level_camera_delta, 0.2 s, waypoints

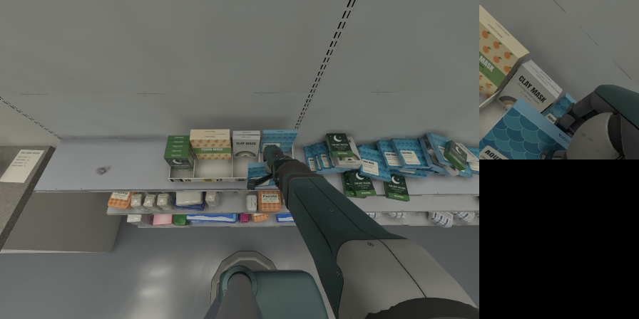R 94 554 266, 0 100 5, -2 -5 100, 13, tips 16 37 124, 21 64 125, 5 66 124. Base. Head 90 62. Camera 890, 0 88 47, 100 0 0

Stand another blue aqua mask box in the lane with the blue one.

R499499500500500500487t503521492i499484494m500495498 B515500500 E500500
